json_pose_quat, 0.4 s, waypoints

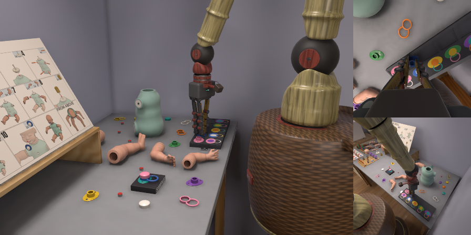R 329 -225 39, 0 0 -100, -76 -65 0, 18. Base. Camera 460 936 437, -3 -96 -29, -100 4 -1
{"arm": {"position": [0.329, -0.225, 0.039], "rotation": [0.001, -0.909, 0.416, 0.003], "gripper": 0.018}, "base": [0.000, 0.000, 0.000]}

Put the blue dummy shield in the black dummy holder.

{"arm": {"position": [0.329, -0.225, 0.040], "gripper": 0.030}}
